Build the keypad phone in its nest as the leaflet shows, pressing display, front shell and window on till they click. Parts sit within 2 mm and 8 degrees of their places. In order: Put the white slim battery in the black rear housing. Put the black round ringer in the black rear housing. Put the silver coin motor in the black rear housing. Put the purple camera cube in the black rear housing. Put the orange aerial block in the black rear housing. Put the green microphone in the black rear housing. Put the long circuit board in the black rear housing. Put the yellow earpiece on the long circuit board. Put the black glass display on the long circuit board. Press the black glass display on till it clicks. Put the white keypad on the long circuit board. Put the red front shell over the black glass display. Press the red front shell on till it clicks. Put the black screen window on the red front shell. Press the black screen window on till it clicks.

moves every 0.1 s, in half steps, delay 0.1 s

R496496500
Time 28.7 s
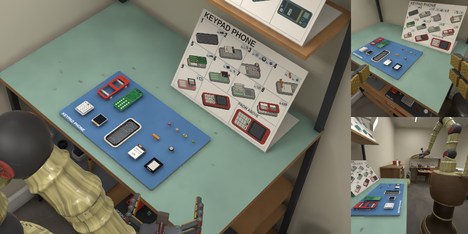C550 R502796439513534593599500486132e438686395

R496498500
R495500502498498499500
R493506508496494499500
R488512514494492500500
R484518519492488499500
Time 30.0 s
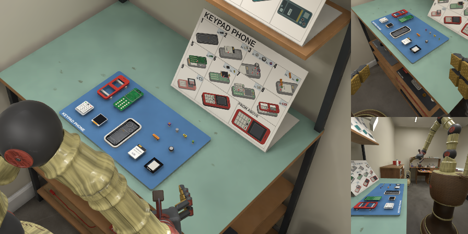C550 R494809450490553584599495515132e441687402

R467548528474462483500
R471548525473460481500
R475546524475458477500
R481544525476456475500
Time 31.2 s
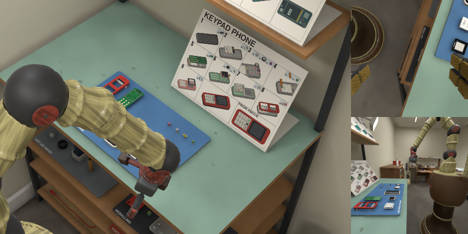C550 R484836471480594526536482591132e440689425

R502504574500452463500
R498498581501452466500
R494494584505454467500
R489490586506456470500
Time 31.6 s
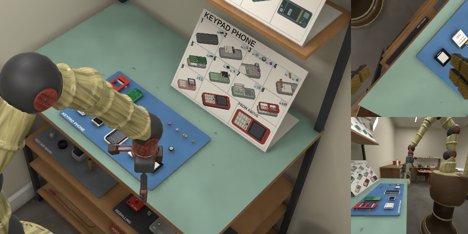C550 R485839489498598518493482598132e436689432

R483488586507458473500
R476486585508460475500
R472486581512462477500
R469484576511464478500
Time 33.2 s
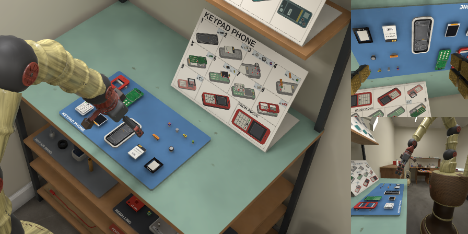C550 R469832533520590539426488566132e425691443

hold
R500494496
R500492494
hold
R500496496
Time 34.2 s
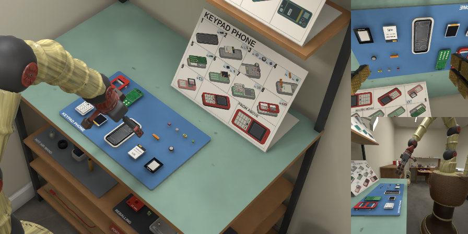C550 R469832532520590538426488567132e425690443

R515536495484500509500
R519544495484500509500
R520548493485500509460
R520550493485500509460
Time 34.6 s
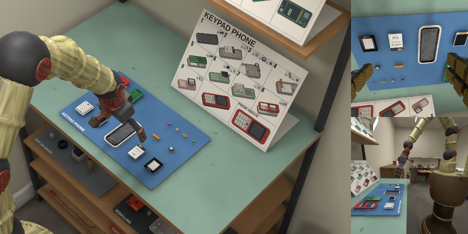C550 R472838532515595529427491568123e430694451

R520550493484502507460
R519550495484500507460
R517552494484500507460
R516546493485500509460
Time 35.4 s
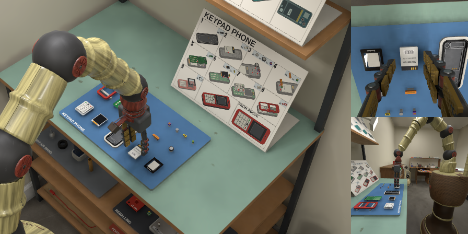C550 R479860530502600505428498569046e443709468

hold
hold
hold
hold
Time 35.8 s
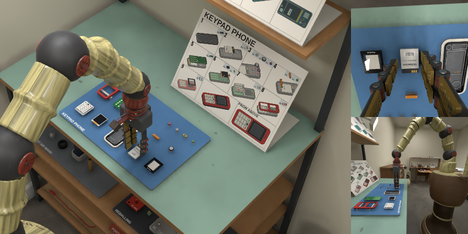C550 R479860530500600501428499569042e444711470

hold
R500500500
R500500500
hold
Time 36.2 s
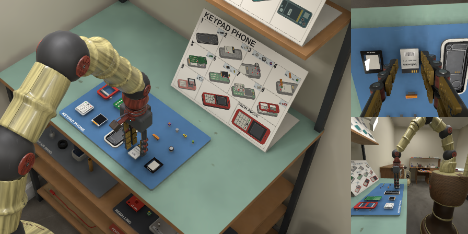C550 R479861530500600501428499569042e444711470

hold
hold
R499502497
R501508498
R501512498
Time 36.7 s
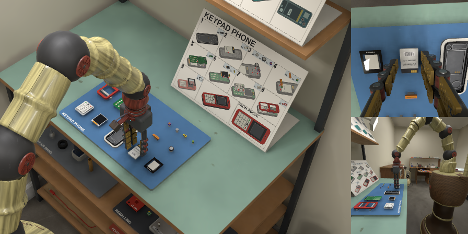C550 R479861531500600501428499569042e444711471

R501508498
hold
hold
R499496497500500500489
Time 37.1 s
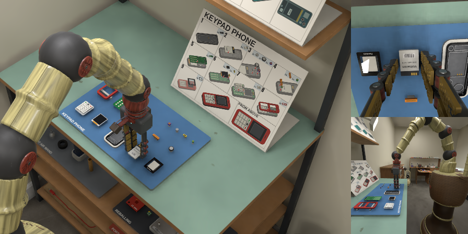C550 R479864531500600501428499569042e445713472

hold
hold
hold
hold
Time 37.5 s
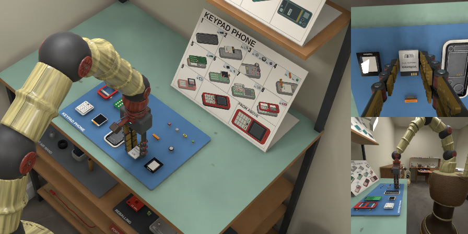C550 R479864531500600501428500569035e445713472

hold
hold
R501496496500500500495
hold
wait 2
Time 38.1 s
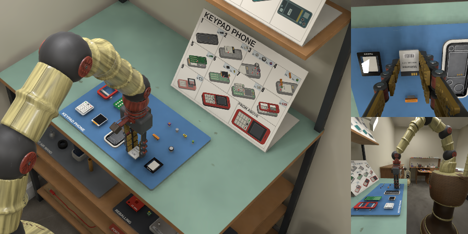C550 R479864531500600500428500569033e445713472

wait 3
R499496497
hold
R500494496
hold
hold
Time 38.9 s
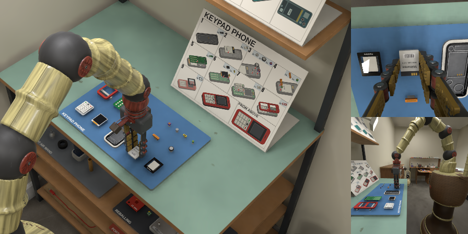C550 R479863530500600500428500569033e445713472

hold
R499492497
R498484499
R492472510
R481466520
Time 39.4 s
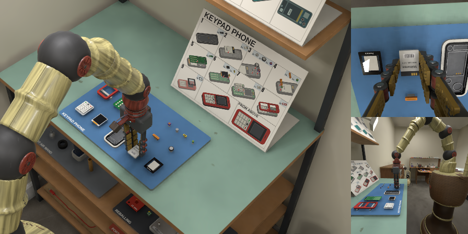C550 R479862531500600501428500569033e445712471

R464470542
R451482558
R446498565
R451510558
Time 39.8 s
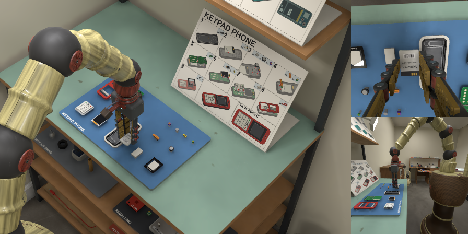C550 R472857539500600500428500569033e440711474

R465520540
R480520522
R491516505
R498508499
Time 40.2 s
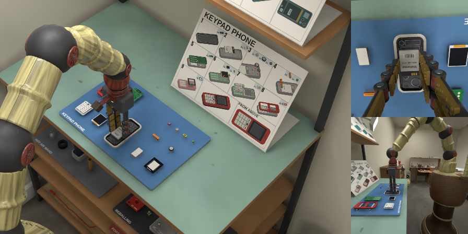C550 R464861548500600500428500569033e437716480

hold
hold
hold
R499500497
hold
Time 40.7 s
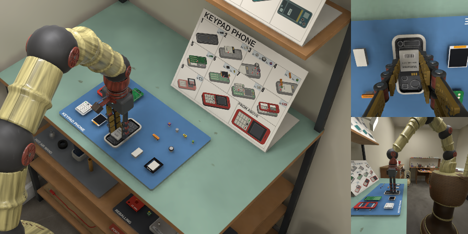C550 R464863549500600501428500569033e437716481

R497500497
R499498497501500498510
R499496497501500498505
hold
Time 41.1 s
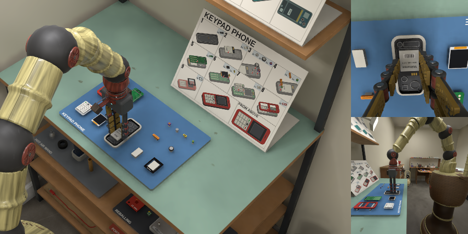C550 R464863549501600501428500569033e437717481

hold
hold
hold
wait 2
R501490496
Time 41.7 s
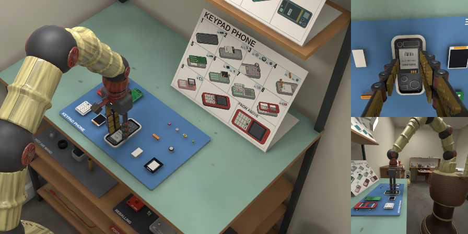C550 R464863549501600501428500569038e437717481

R504482495500500500487
R516474491
R534472486
R560476479
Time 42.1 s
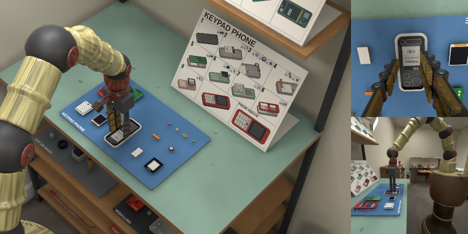C550 R466860548501600501428500569038e437715480

R582482473
R594490469
R597494468
R595498467500502500500
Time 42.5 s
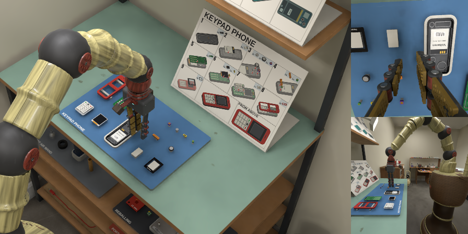C550 R483858543500600501428500569025e444715476

R593502468
R585506472
R571510475
R548512483
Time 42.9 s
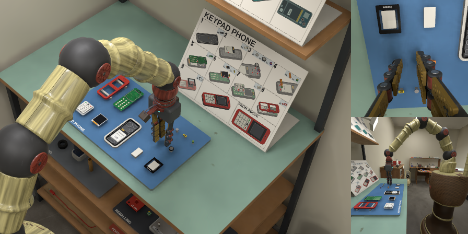C550 R501859537500600501428499570025e454718473

R527512487
R511506494
hold
hold
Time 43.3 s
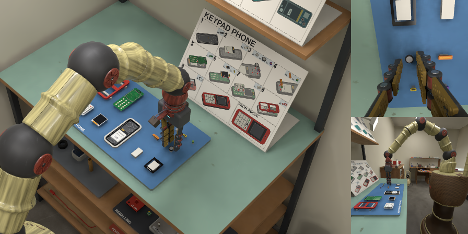C550 R507861535500600501428500570025e459720473

hold
R501504498
R503510499
R503512499
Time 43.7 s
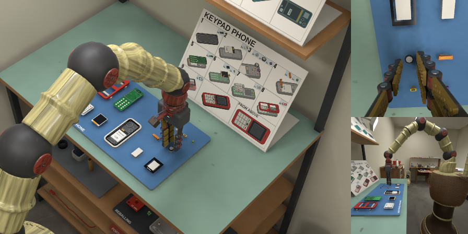C550 R507862535500600501428500570025e459721473

R501508498
hold
hold
hold
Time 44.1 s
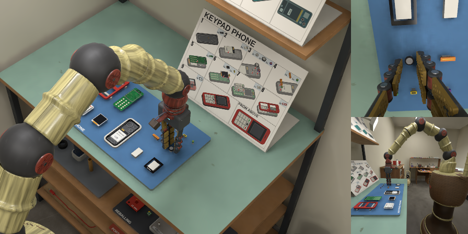C550 R507864535500600501428500570025e459722474

R501498498502498501489
R501498498
R501498496500500500500
R500496496
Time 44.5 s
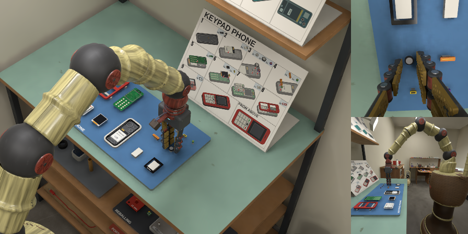C550 R507864535500600501428499569025e460722474

hold
hold
hold
R501496498500500500497
hold
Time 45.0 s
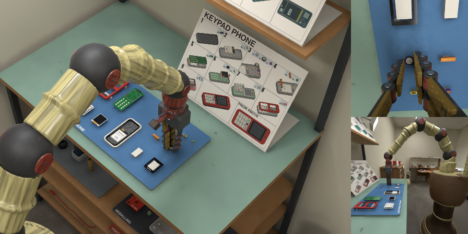C550 R507864535500600501428500569016e459722474

hold
hold
R499490497
R496484499
R487474506
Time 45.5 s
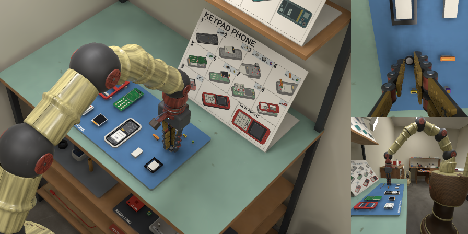C550 R507864535500600501428500569016e459722474

R474470516
R455472531
R438480542
R426486550
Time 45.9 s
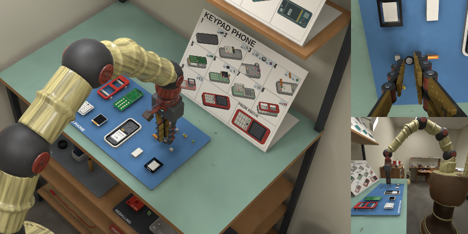C550 R500859540500600501428500569016e455719474

R425490554
R425496554
R425500552
R431506548
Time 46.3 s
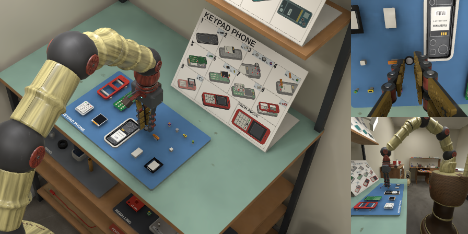C550 R485858552501600500428500569016e447719480

R440510541
R456514528
R472516517
R489514506
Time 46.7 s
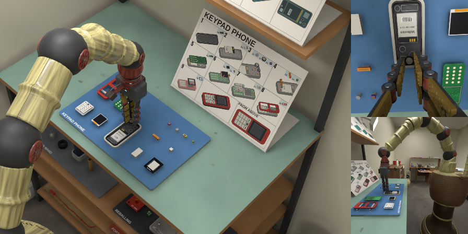C550 R474860559501600500428500569016e441722485

R496508500
hold
hold
R501496498
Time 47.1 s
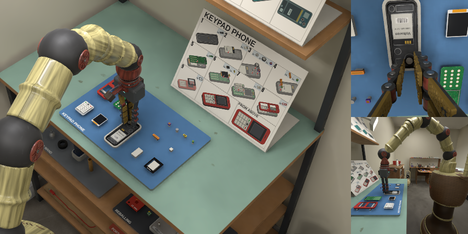C550 R472863561500600501428500569016e441724487

hold
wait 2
R499498497
R499498497500500500505
hold
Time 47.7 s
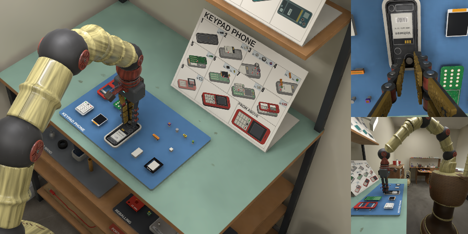C550 R473863561500600501428500569016e441724487

hold
R500498496
hold
hold
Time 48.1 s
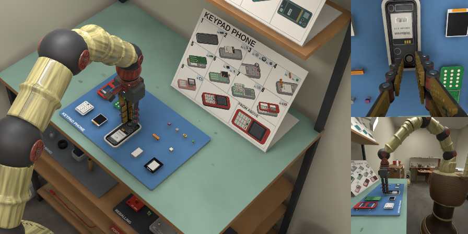C550 R472863561500600501428500569021e441724487

hold
R501488498
R503482497500500500497
R515474495
R531472493
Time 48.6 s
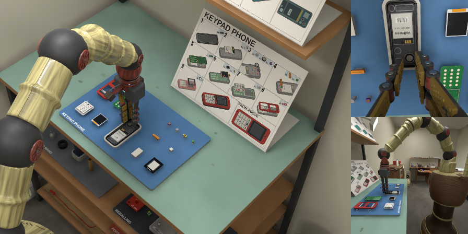C550 R473862561500600501428500569021e441723486

R556474490
R574482487
R584490484
R588494486
